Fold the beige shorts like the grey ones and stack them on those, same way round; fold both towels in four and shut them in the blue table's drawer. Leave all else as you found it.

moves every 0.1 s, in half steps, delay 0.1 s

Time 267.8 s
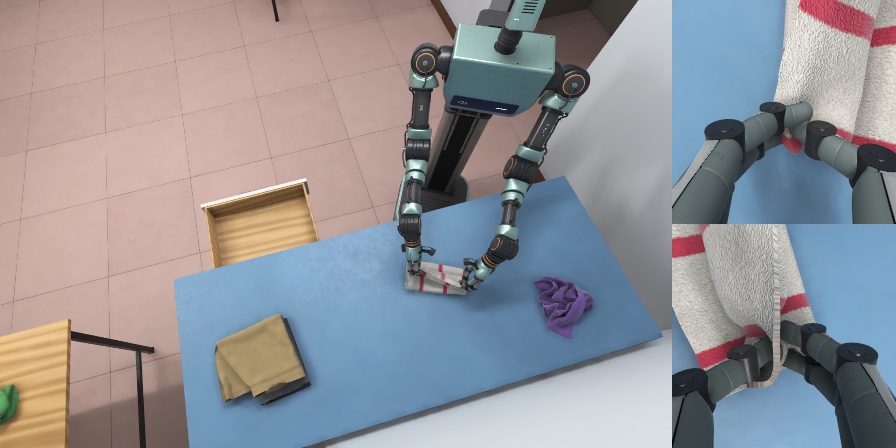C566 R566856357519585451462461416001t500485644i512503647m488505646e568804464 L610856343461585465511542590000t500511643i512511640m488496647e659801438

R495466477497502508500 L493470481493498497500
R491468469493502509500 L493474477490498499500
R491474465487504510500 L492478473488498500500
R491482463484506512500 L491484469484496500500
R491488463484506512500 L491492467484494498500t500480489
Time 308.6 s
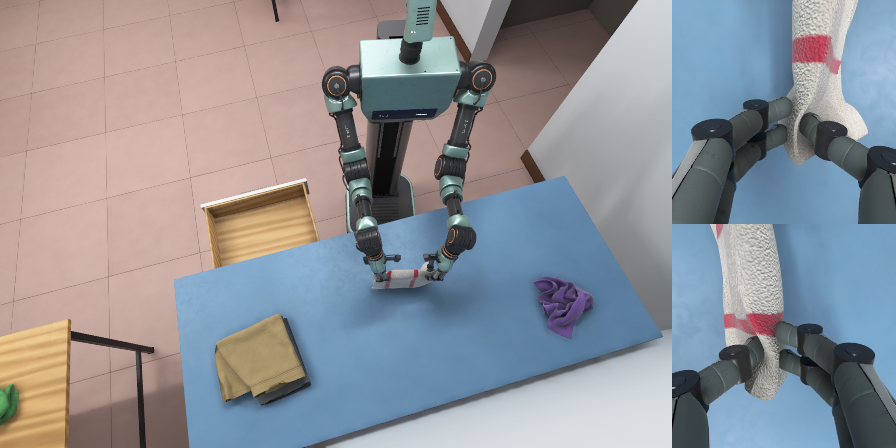C566 R529835348527593475495475403004t500479644i512500646m488501645e508800439 L572835349474593474491525597004t500519643i512498647m488497647e594799440

B472435512
B471434512
B470432512
B470430513
B469428513
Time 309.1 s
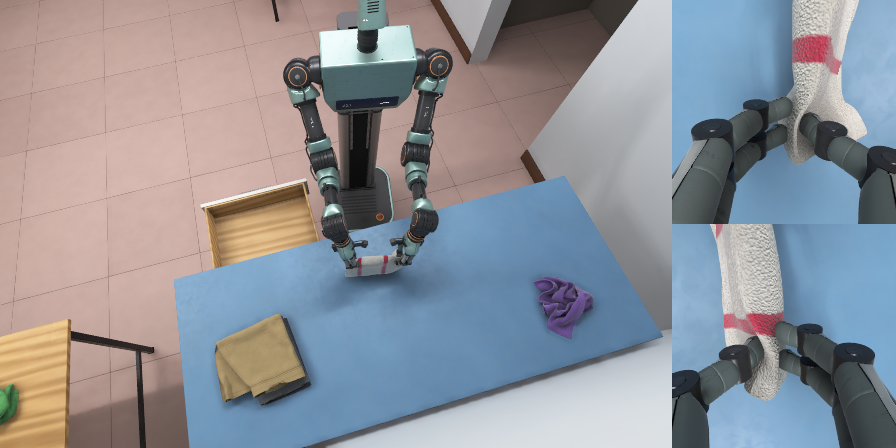C566 R501835361528593476499475403004t500479644i512500646m488501645e477800450 L544835363475593473487525596004t500519643i512498647m488497647e563799456

B469427514
B469428514
B469427514
B469429513
B468427513
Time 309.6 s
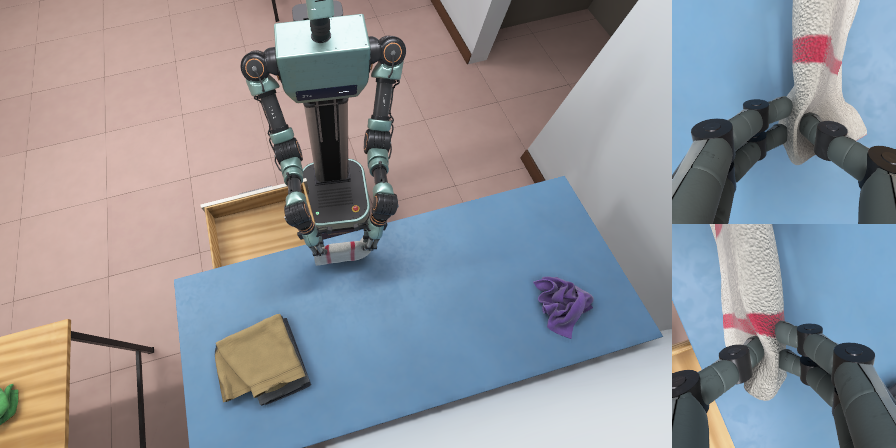C566 R471835373529593477504475403004t500479644i512500646m488501645e442800462 L513835378476593472482525595004t500519643i512498647m488497647e528799471

B468428513
B469428513
B470432513
L502498502 B471433512
B472436512
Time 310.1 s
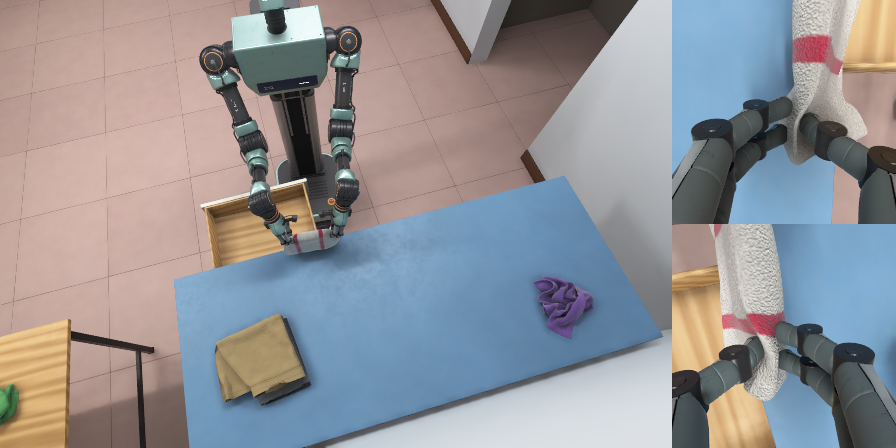C566 R440835384531593479508475404004t500479644i512500646m488501645e407800471 L482835391478593470478525594004t500519643i512498647m488497647e492799485

B474438512
B474440512
B475442511
B476447509
B478450509
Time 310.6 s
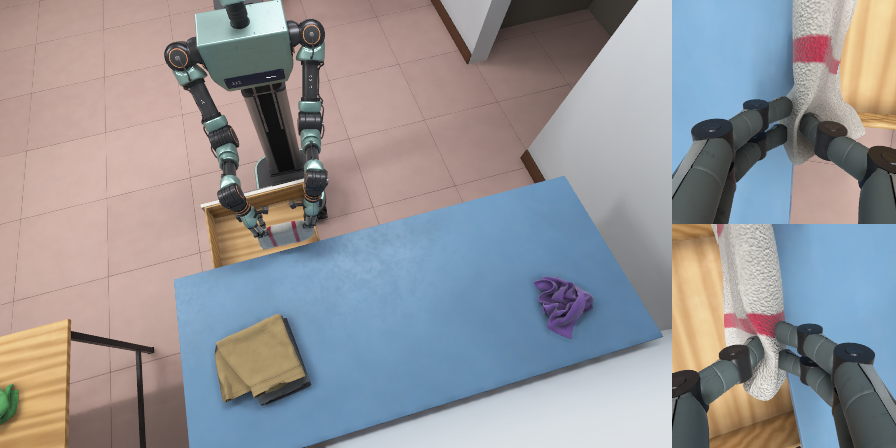C566 R413835392531593480512475404004t500479644i512500646m488501645e376800478 L456835401479593470474525593004t500519643i512498647m488497647e461799495

B479452509
B481457508
B483461507
B485465506
B487469506
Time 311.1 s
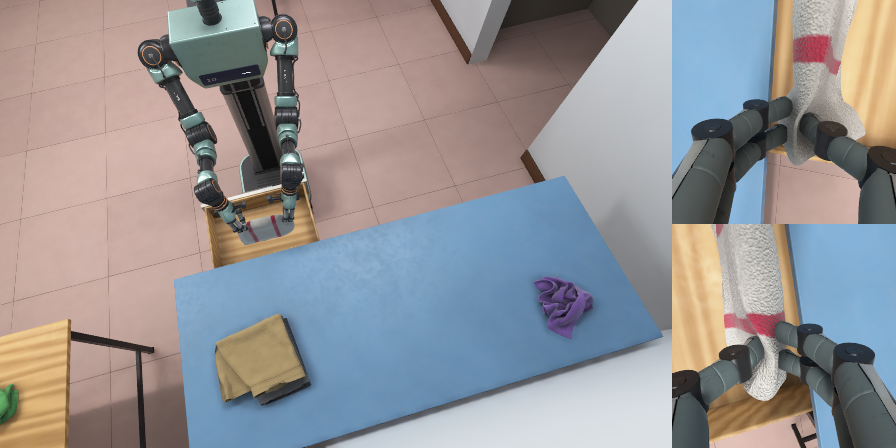C566 R394835398532593481515475404004t500479644i512500646m488501645e353800483 L436835408480593469471525593004t500519643i512498647m488497647e438799502

B488474505
B490478504
B492483503
B495488502
B497493501
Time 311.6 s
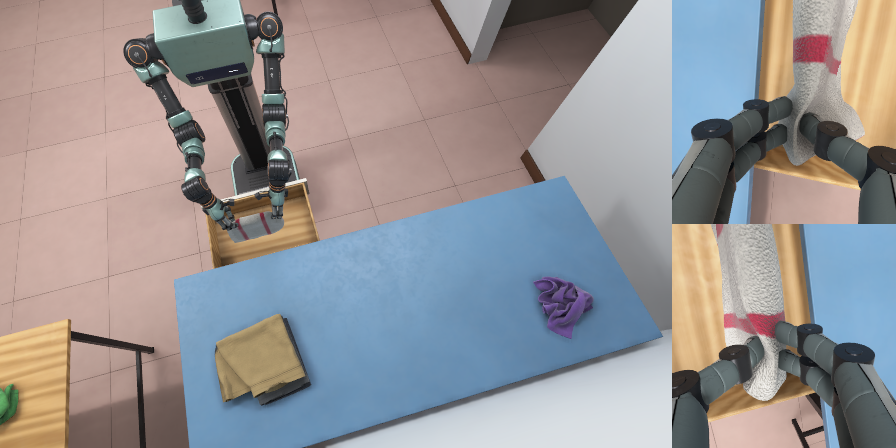C566 R384835400532593481516475405004t500479644i512500646m488500645e341800485 L425835411480593469470525592004t500519643i512498647m488497647e425799506

hold
hold
hold
hold
hold
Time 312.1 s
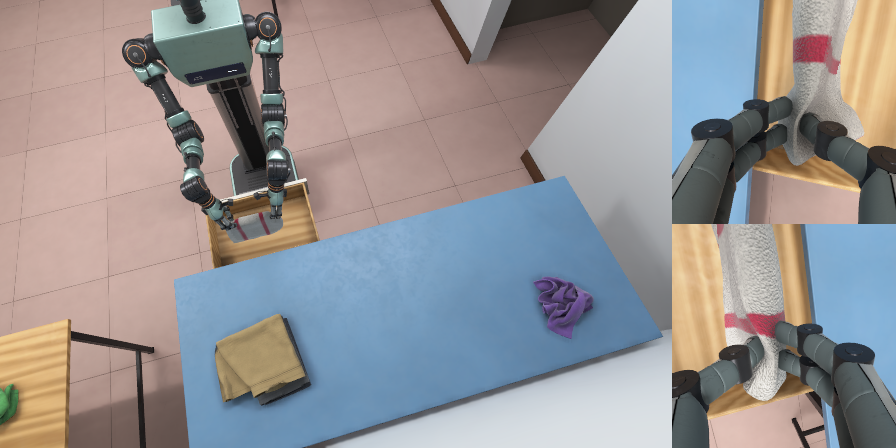C566 R383835400532593481516475405004t500479644i512500646m488500645e339800485 L425835411480593469470525592004t500519643i512498647m488497647e423799506

hold
hold
hold
hold
hold
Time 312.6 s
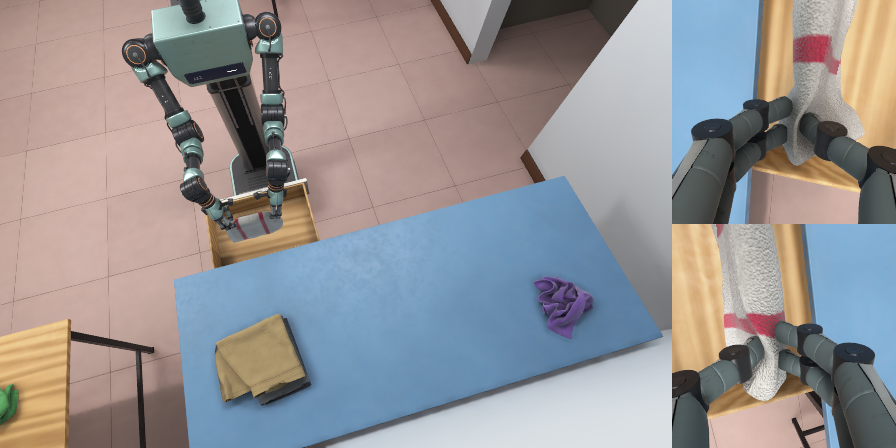C566 R383835400532593481516475405004t500479644i512500646m488500645e339800485 L425835411480593469470525592004t500519643i512498647m488497647e423799506

hold
hold
hold
hold
hold
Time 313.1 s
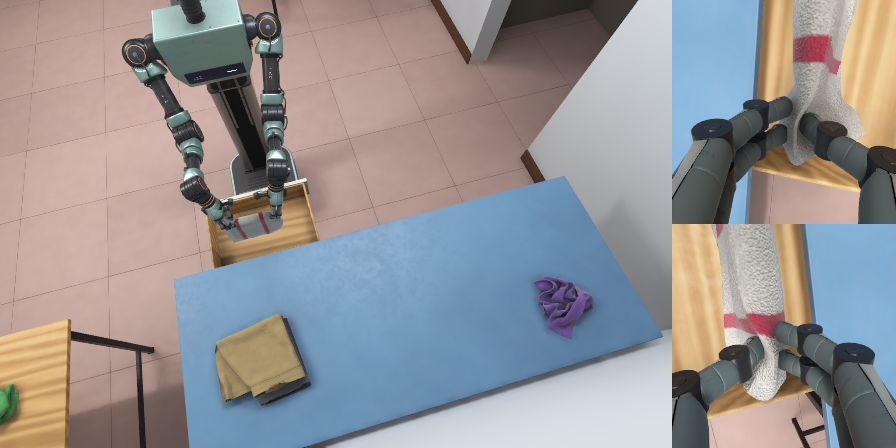C566 R383835400532593481516475405004t500479644i512500646m488500645e339800485 L425835411480593469470525592004t500519643i512498647m488497647e423799506

hold
R498500502 L500500502
R498510502e499510496 L500510502e502510498
R498526502e499526496 L500526502e502526498
R498542502e499540496 L501542504e502540498
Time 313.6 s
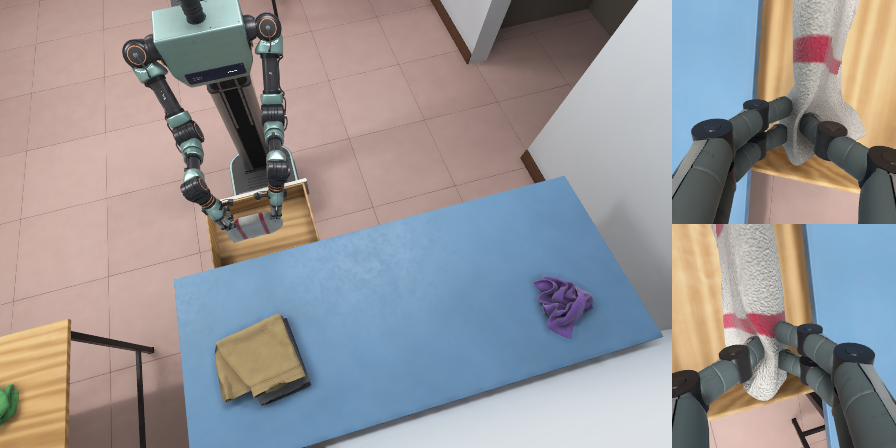C566 R383837401532593481516475405004t500479644i512500646m488500645e339800485 L425837411480593469470525592004t500519643i512498647m488497647e423800506

R500550502e498544498 L500550502e502544500
R500552502e498544498 L500552502e502544500
R498548502e498544498 L500548502e502542498
R498540502e499540496 L500540502e502540498
R498538502e499540496 L499538504e502540498
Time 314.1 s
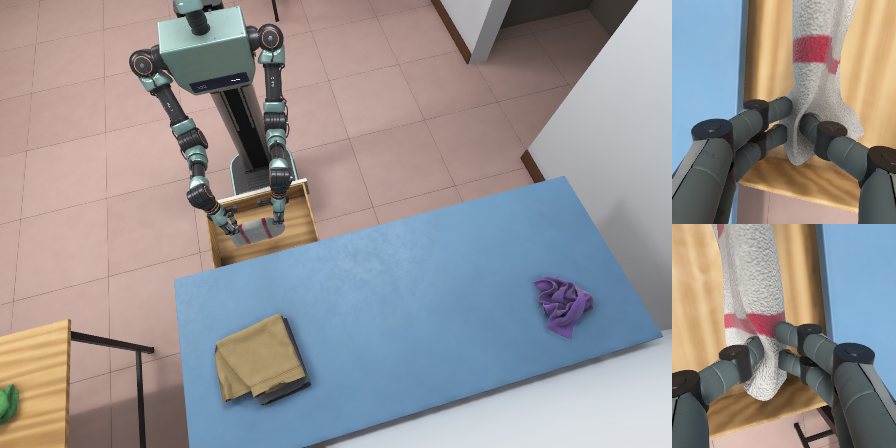C566 R383850400532593481516475405004t500479644i512500646m488500645e339812485 L425850411480593469470525592004t500519643i512498647m488497647e423811506

R498536502e499540496 L501536504e502540498
R498540502e499542496 L500538502e502542498
R498542502e499542496 L500540502e503542495
R498542502e499542496 L500542502e502540498
R498536502e499540496 L500538502e502540498
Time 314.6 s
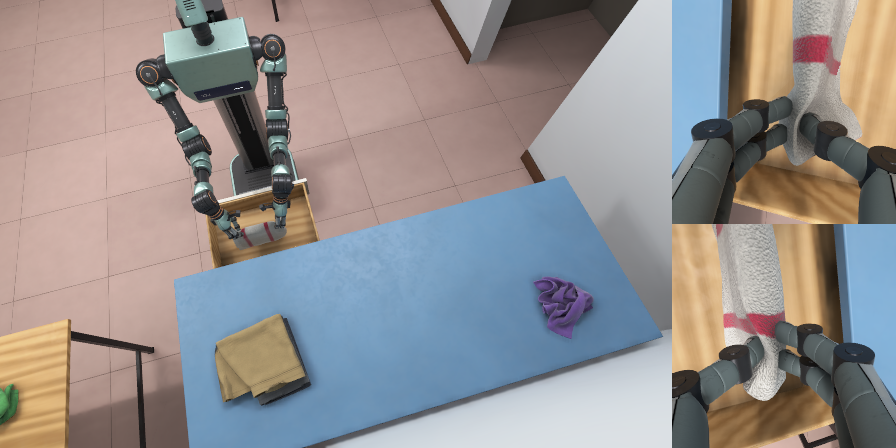C566 R383861400532593481516475405004t500479644i512500646m488500645e339823485 L425861411480593469470525592004t500519643i512498647m488497647e423823506

R498526502e501538494 L500528502e501538496
R500512502e501522494 L500512502e501524496
hold
hold
hold
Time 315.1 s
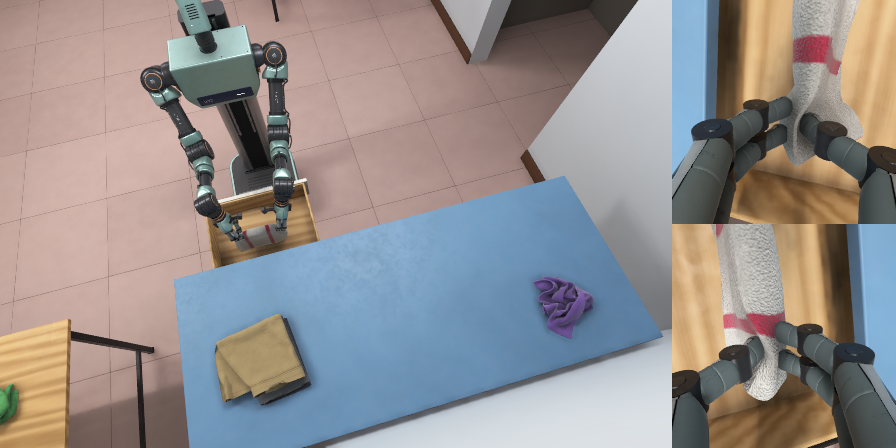C566 R383866400532593481516475405004t500479644i512500646m488500645e339831485 L425866411480593469470525592004t500519643i512498647m488497647e423831506

hold
hold
hold
hold
hold
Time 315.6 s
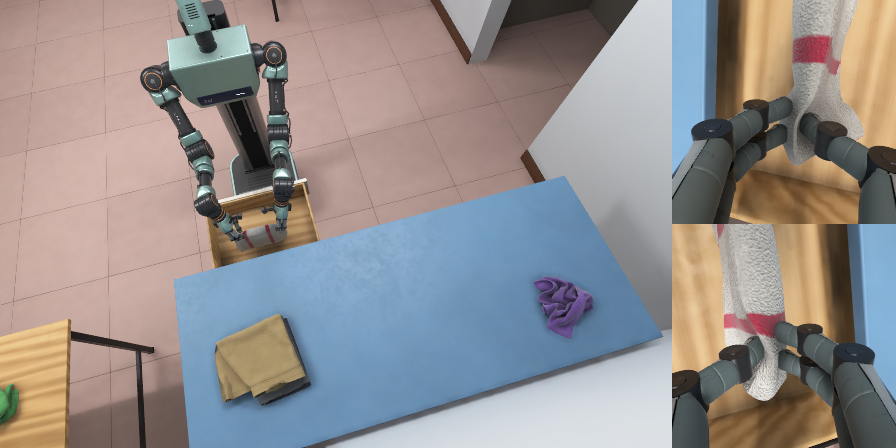C566 R383866400532593481516475405004t500479644i512500646m488500645e339831485 L425866411480593469470525592004t500519643i512498647m488497647e423830506

hold
R497500508502500500500 L499500510502500500500
R496504515504498501500 L499502518504500501500
R495508523507496503500 L496508527507500503500
R494510527508494503500 L496510529508500503500
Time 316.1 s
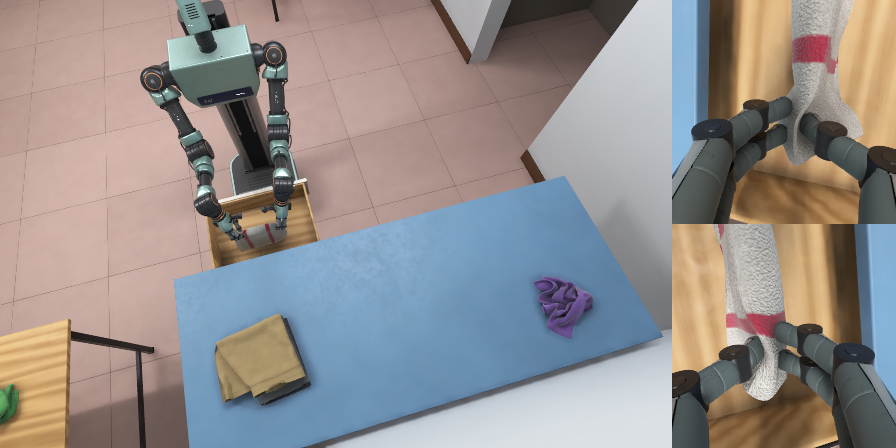C566 R383867402532593483517477404004t500479644i512500646m488500645e339831485 L424867413480593470470523593004t500519643i512498647m488497647e423831507

R492516529510494503500 L495516533510500503500
R492518529512494502500 L495516533512502502500
R492522529512494502500 L495522533513502504500
R492524527512494502500 L496526531513502504500
R491528523512496500500 L496530527511502505500
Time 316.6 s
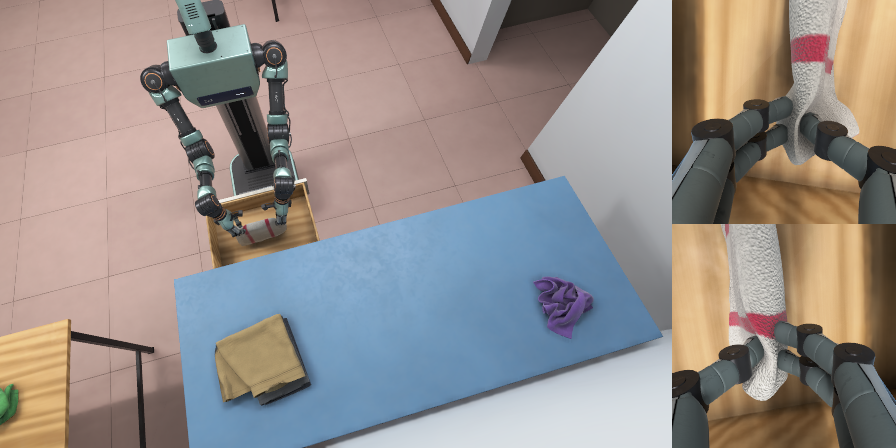C566 R381872410530595494522487403004t500479644i512500646m488500644e338833487 L423872421477595480470513595004t500519643i512499647m488497647e422833509

R492530517510496501500 L497528519509502505500
R497532505504498499500 L501530504502502502500
R501530492498500498500 L505530489496500501500
R503530479494502499500 L507530481494498499500
R506528473492502499500 L508528475492496497500
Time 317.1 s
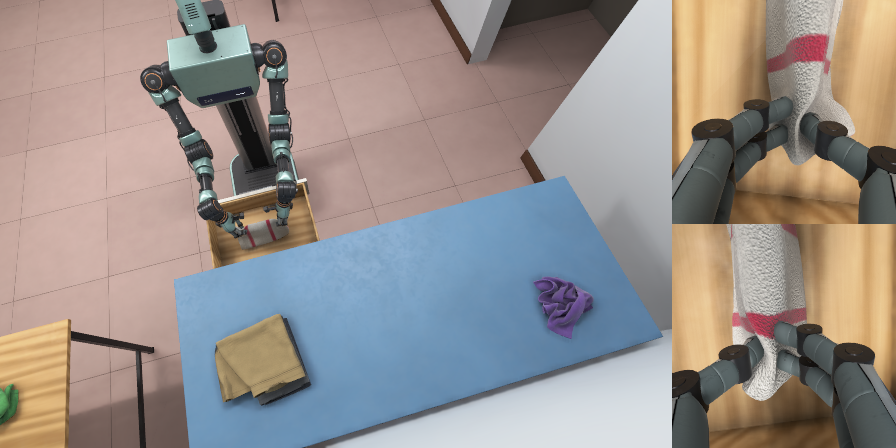C566 R381880411531595498523491403004t500479644i512500646m488500644e337833487 L422880422474595483471509595004t500519644i512499647m488497647e423834510

R506528471490502497500 L508528473492496497500
R504528473488502498500 L508528475490498497500
R504526475488504498500 L508526475489498495500
R504524475488504498500 L509526477489496495500
R504526473488504500500 L506526475489496495500
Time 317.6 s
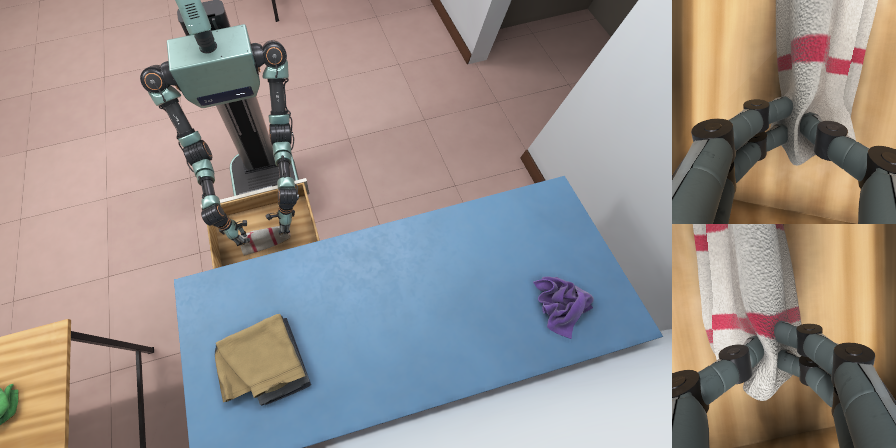C566 R383888404532594489520482404004t500479644i512500646m488500644e336832485 L424888415478594475469517594004t500519643i512499647m488497647e425833509

R504526473488502500500 L506526475487496496500
R506526473488502498500 L508526473487496496500
R506524473488502498500 L508524473487496496500
R506522471486504498500 L508522473487496494500
R506520473486504498500 L508522473487496494500
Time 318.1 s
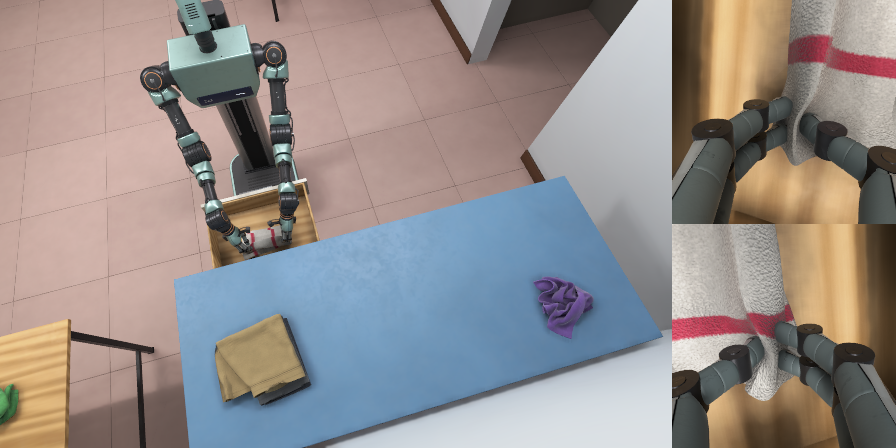C566 R385895396533592480518473405004t500479644i512500646m488500645e337830482 L426895408482592466467527590004t500519643i512498647m488497647e426831507

R506520473486504498500 L508520473489496495500
R506516475488502500500 L509516477489496495500
R505512479490502499500 L507512481491498495500
R504506485492502499500 L504510487493498497500
R499504494
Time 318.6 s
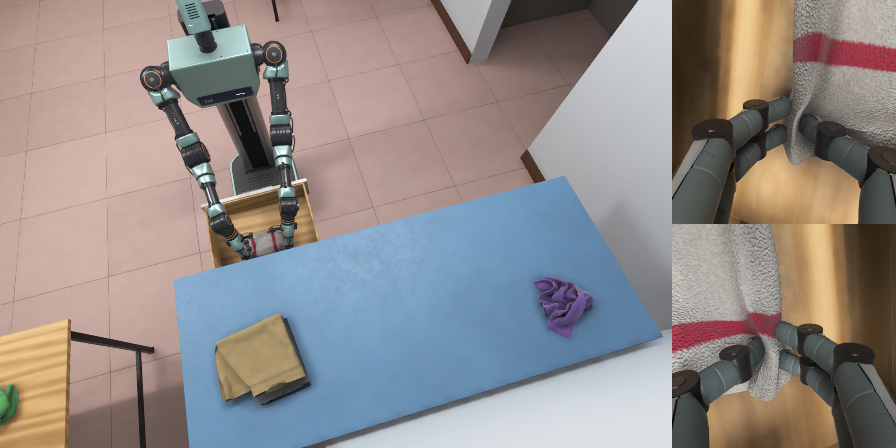C566 R387900389533589469515463408004t500480644i512500646m488501645e338826478 L428900401487589457466537587004t500519643i512498647m488497647e427827503

L500500500
hold
hold
hold
R498502500 L502502500
R499506496 L502506498
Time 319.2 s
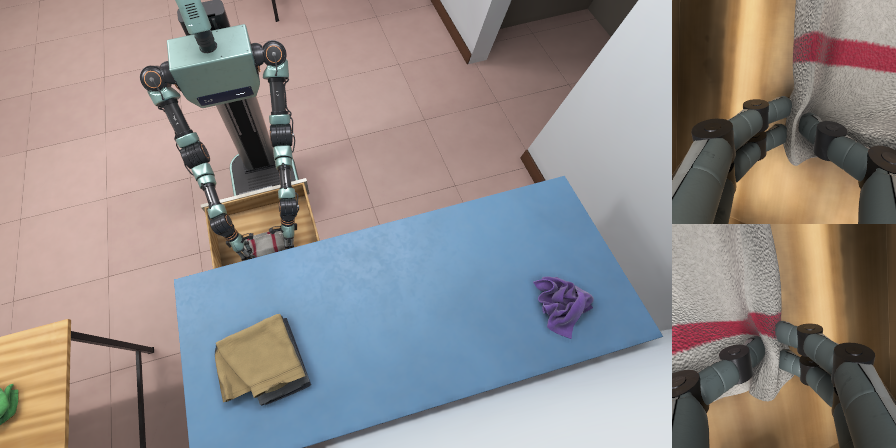C566 R387900389533589469514462408004t500480644i512500646m488501645e338825478 L428900400487589457466537586004t500519643i512498647m488497647e427826502

R501508494 L501508496
R499508494 L503508495
R499512496 L503510495
R498512498 L501510496
L502508500
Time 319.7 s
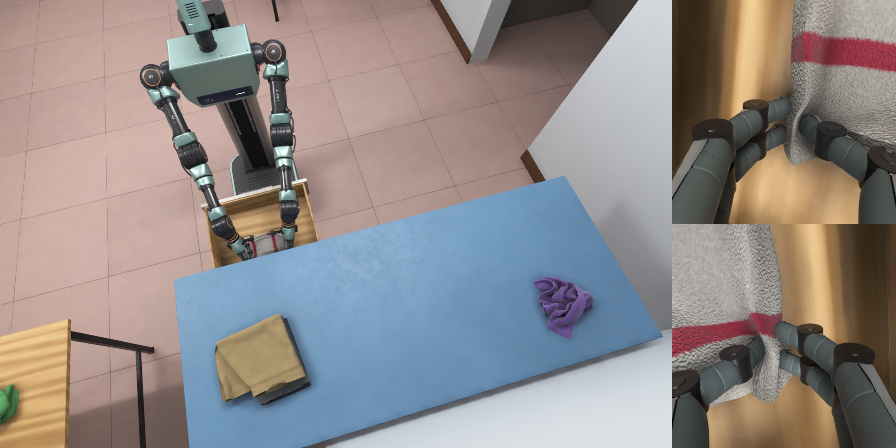C566 R387902387534589469514462408004t500480644i512500646m488501645e339815470 L429902398487589457466537586004t500518643i512498647m488497647e429820497

hold
R497510505
hold
hold
R497508505i500480488m500483490 Li500522487m500522487
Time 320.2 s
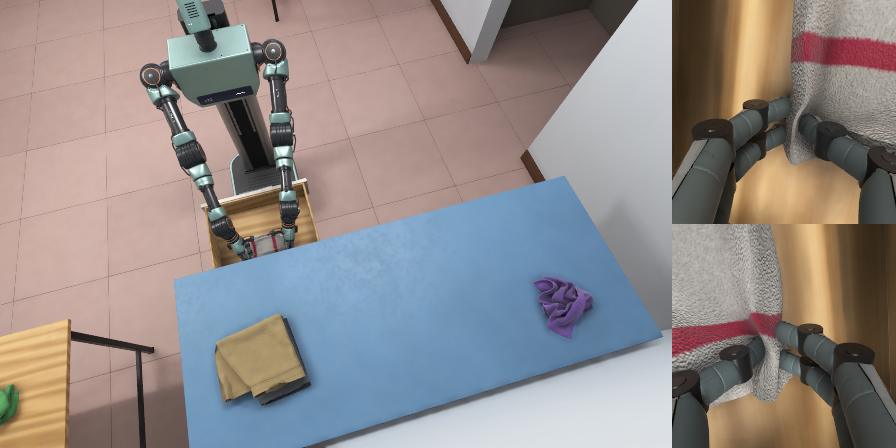C566 R387902387534589469514462408004t500480644i512500646m488501645e339814470 L429902398487589457466537586004t500518643i512498647m488497647e430819496

R496506503t500517493i500490493m500493495 L500504502t500485494i500511492m500511492
R496504503t500503499i500511499m500512500 L500502502t500499500i500490498m500491498
R496502503t500492502i500519500m500522502 L500500502t500509502i500478499m500478499
R498500502t500490502i500526500m500524501 L500496502t500512503i500477499m500477500
R499496504t500488503i500523500m500521501 L501492504t500514503i500480499m500480500
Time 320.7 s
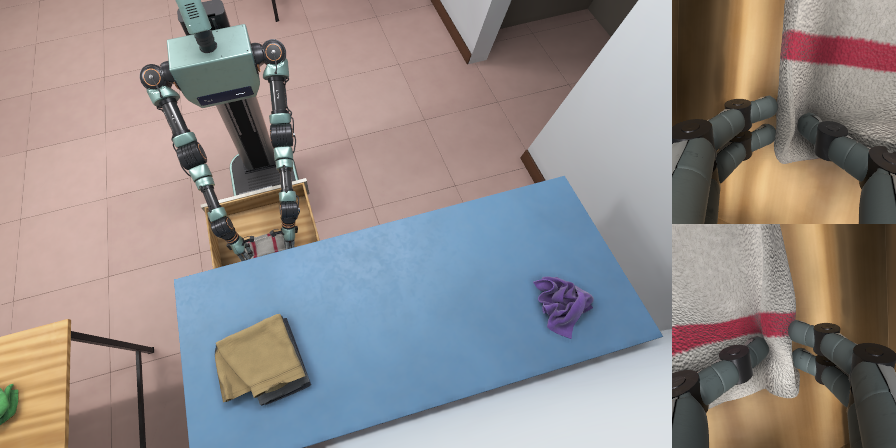C566 R387902386533589469514462408019t500479644i512514646m488516646e339816471 L429902398487589457466537586020t500520643i512483646m488483646e429820497

R497494507502498502500t500488502i500512500m500510500 L499492506t500512503i500491500m500492500
R497496508t500490502i500503500m500502500 L497494505502502500500t500510502i500498500m500499500
R499494506t500490502 L497494505t500508502i500501501
R499496508t500493501i500498500m500498500 L497494505
L497494505
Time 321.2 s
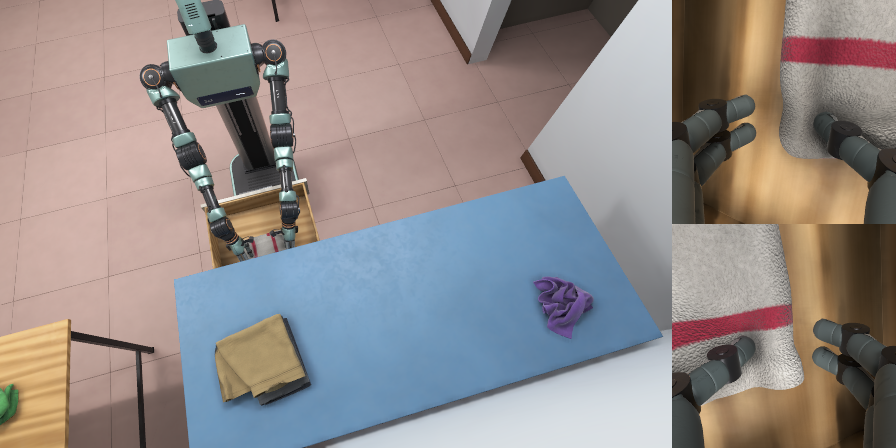C566 R387900385533589470515463408043t500469646i512529646m488529647e339816470 L429901397487590457466536587043t500532646i512471647m488472646e429820497

R501496510502500500500t500496500 Lt500503500i500501500
Rt500498500 Lt500502500
Lt500501500
Rt500500501 Lt500501500
L499496504t500499500
Rt500501500
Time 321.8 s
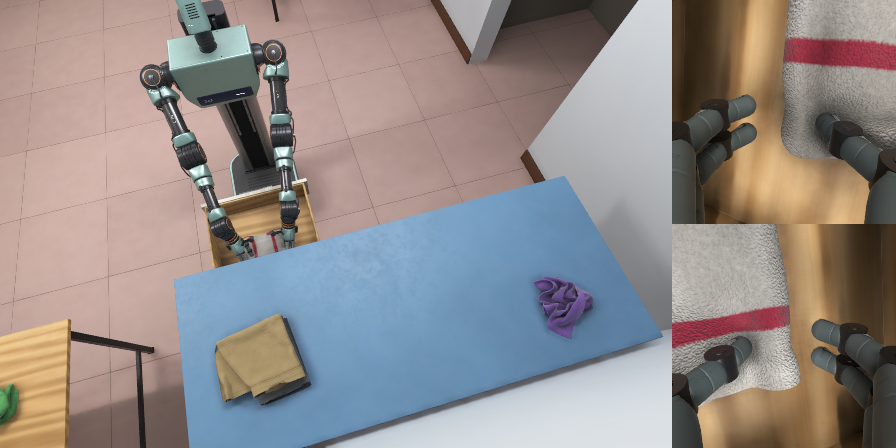C566 R387900386533590470515464408043t500468646i512528646m488528647e339815470 L429900398487590458467536587044t500532646i512472647m488472646e429820497

Lt500499500
Rt500501500 Lt500499500
R499494504 L499496504t500499500
R497486508t500501500 L497488507500500502500t500499500
R496476513500500500500 L498478512t500499500
R495464521 L497464519502500500500t500499499
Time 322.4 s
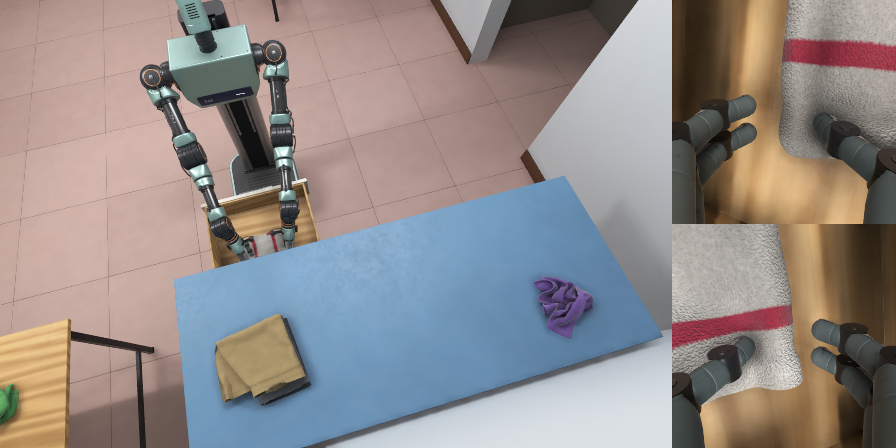C566 R387899387533590471515464408041t500470646i512528646m488528647e338821474 L429899398486590458466536587041t500530646i512472647m488472646e428823500

R493454523502500500500 L494454525504500499500
R490450528506498501500t500501500 L494446527506502501500t500499500
R488444526507498503500 L496446529507502503500
R488444528508498503500 L498446531508502503500
R488446528508498503500 L499448533508502503500
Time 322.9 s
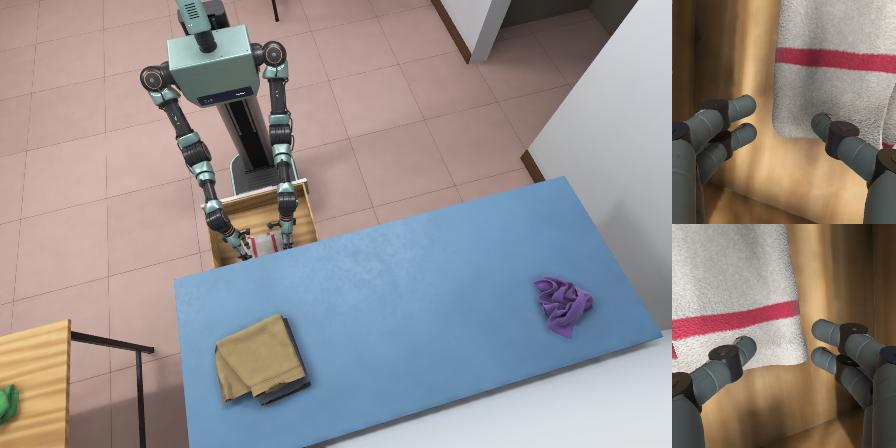C566 R385889392532591474516467407040t500471646i512528646m488528647e338829481 L428889403485591461467532589040t500529645i512472647m488472646e426830505

R486446528510498503500 L499448533510504503500
R484450529510498503500 L499448533510504503500
R484452527510496503500 L501450532510502503500
R483458525508496503500 L502458530508502503500
R485464520506498501500 L504464526506502501500
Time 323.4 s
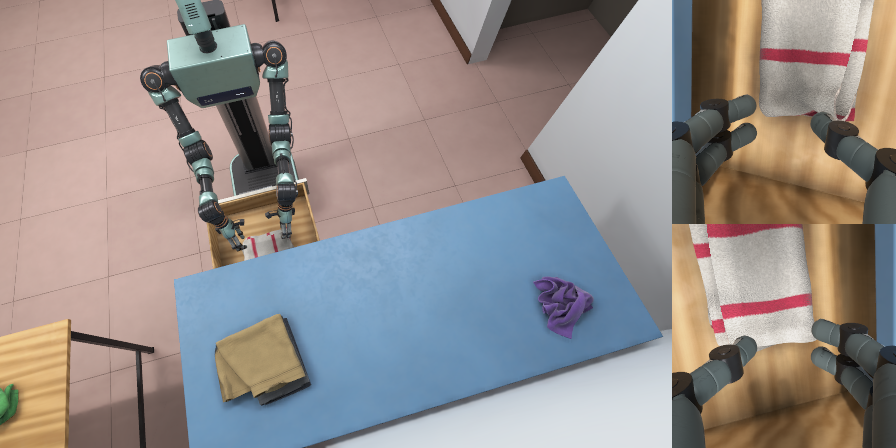C566 R382876399531594482519476405040t500471646i512528646m488528647e337831484 L428876412482594469468524592040t500529646i512472647m488472646e425832508

R488474518506500501500 L503472520506502501500
R494484511 L500484512
hold
hold
hold
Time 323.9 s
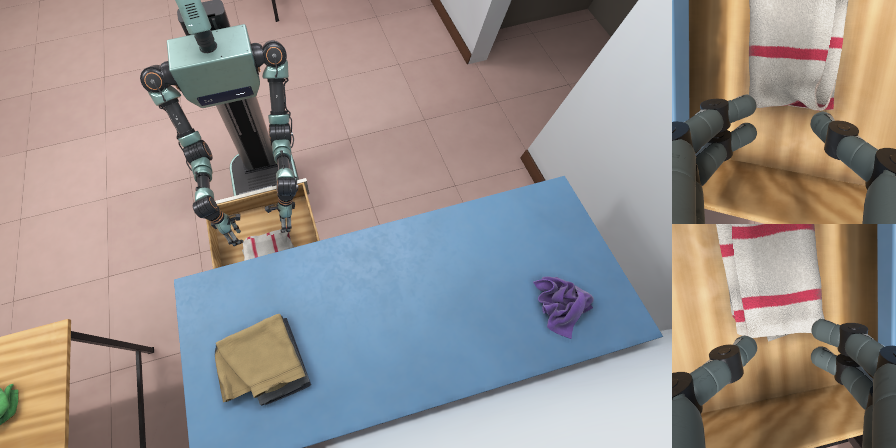C566 R379870402530595486520480404040t500471646i512528646m488528647e337831484 L428870416481595474469520593040t500529646i512472647m488472646e425832508

hold
R498492502e499490496 L500490502e502490498
R498480502e499478496 L500478502e502478498
R500464502e499464496 L500464502e502464498
R500452502e499454496 L498454502e501454496
R500442502e501450494 L498444502e501450496
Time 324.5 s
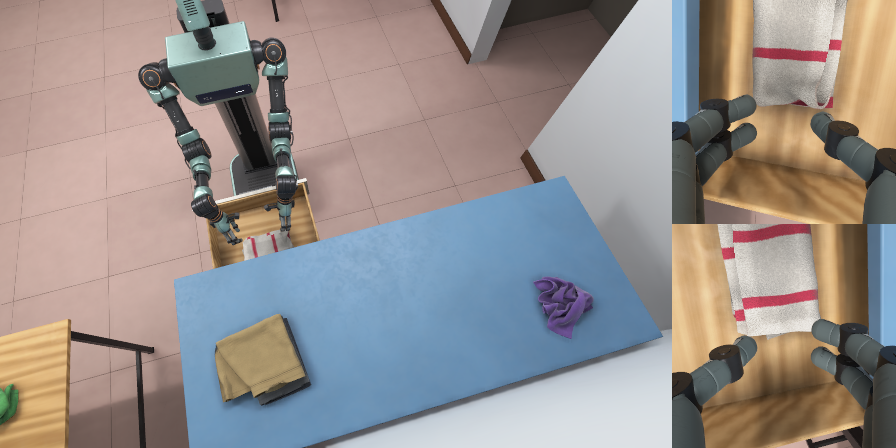C566 R379865402530594487520480404040t500471646i512528646m488528647e337828484 L428865416481595474469520593040t500529646i512472647m488472646e425829508

R498444502e501450494 L500444502e501450494
R500450502e499452496 L500450502e501452496
R500454502e499454496 L500456502e502454498
R500456502e499454496 L498456502e502454498
R498454502e499454496 L498454502e502452498
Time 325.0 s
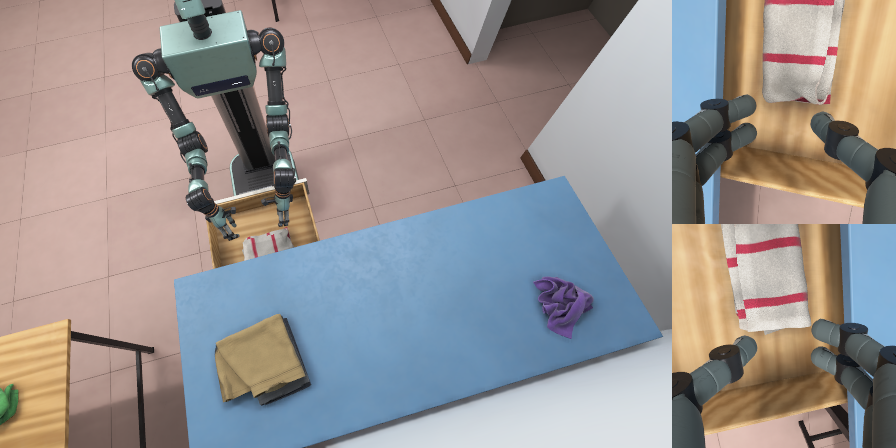C566 R379853402530595487520480404040t500471646i512528646m488528647e337816484 L428853416481595474469520593040t500529646i512472647m488472646e425817508

R498456502e499454496 L498454502e502452498
R498454502e499454496 L500454502e502454498
R500456502e499456496 L500458502e502456498
R500458502e499456496 L500458502e502456498
R500456502e499454496 L500456502e502454498
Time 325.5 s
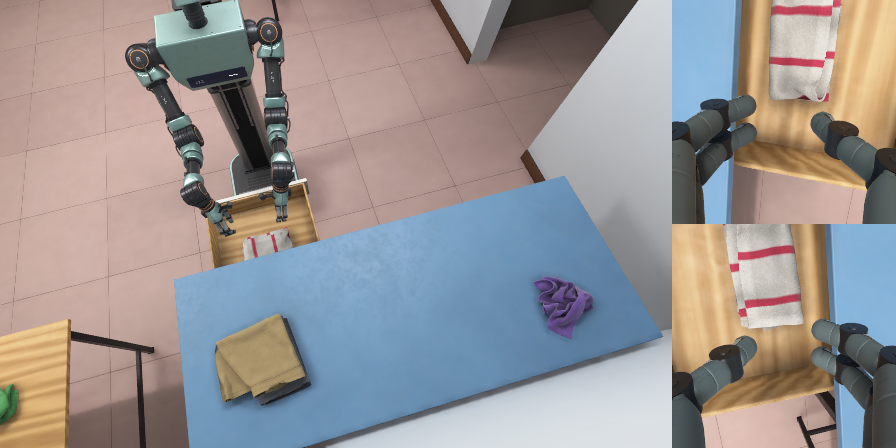C566 R379840402530594486520480404040t500471646i512528646m488528647e337803484 L428840416481595474469520593040t500529646i512472647m488472646e425804507

R498458502e499454496 L498456502e502454498
R498464502e498456498 L498464502e502456500
R499478504e498466498 L498478502e502466500
hold
R500498502
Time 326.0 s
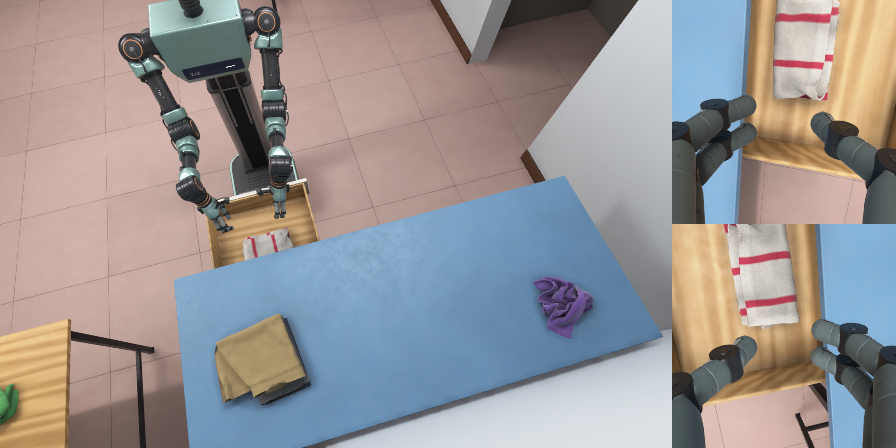C566 R379833402530595487520480404040t500471646i512528646m488528647e337795484 L428833416481595474469520593040t500529646i512472647m488472646e425795508

hold
L500496502
hold
R499498504500498500500t500497500i500502501m500502500 L498496500498500500500t500507500i500494500m500494500
R495504509 L491494493497500505500t500510500i500490500m500490500
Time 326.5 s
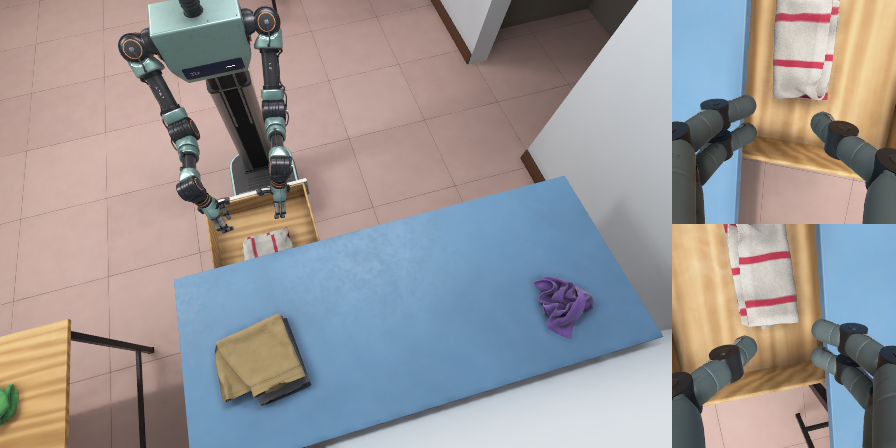C566 R379834402530595487520480404040t500471646i512528646m488528647e337794484 L428834415481595474469520593040t500529646i512472647m488472646e425795508

R492512515502496502500i500502500m500502500 L484492484493498509500t500509500
R491520522505496503500 L476488475492498513500
R489526524507494505500 L471488470488498518500
R488528526507492505500 L469486464487498520500
R486532528507492505500 L466486462487496522500
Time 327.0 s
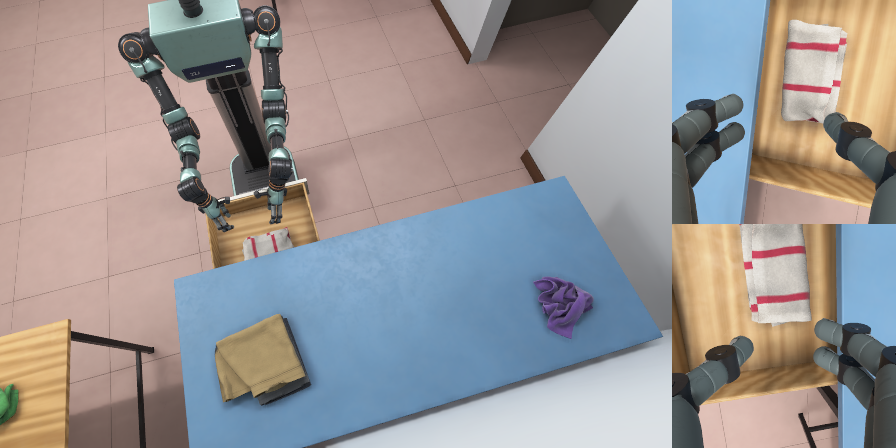C566 R377839407527596492526485405045t500468646i512530646m488530647e336796486 L422831408470589466465523591060t500539646i512462647m488462646e426793506

R488532528507492505500 L464484461485496522500
R488532528507492505500 L464486463485498522500
R488528526507494505500 L467486464487498520500
R490526526505494505500 L471486470488498518500
R493518519503494504500 L476490477490498514500
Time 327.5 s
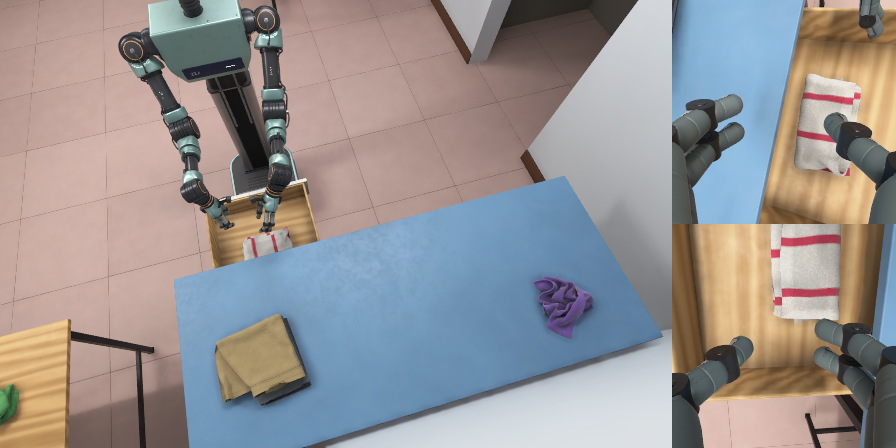C566 R374847413524597499531491406045t500468646i512530646m488530647e335799489 L414828399457579456459526587060t500539646i512462647m488462646e426791503

R494512515503496504500 L486492484493498509500
L493494495
R499500504 L498496500498500502500
hold
hold
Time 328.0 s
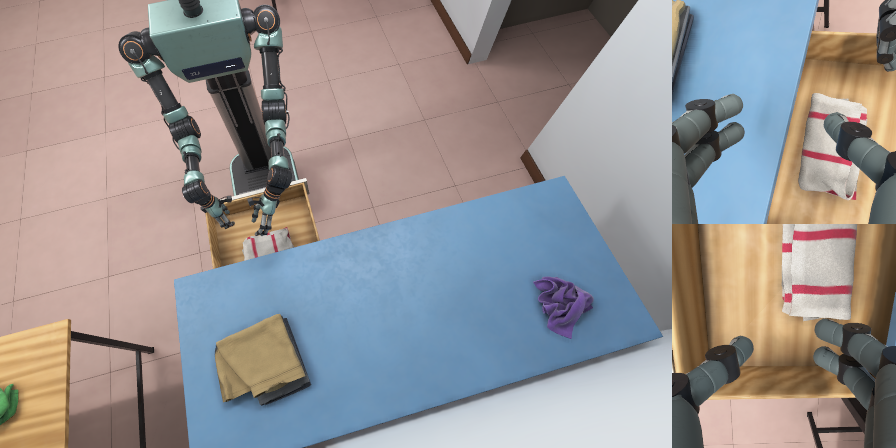C566 R373850415522598500534493406045t500468646i512530646m488530647e335800490 L411827395453574452456527586060t500539646i512462647m488462646e427789502

hold
B503502501
B506506502
B510509504
B514512506
B518516508
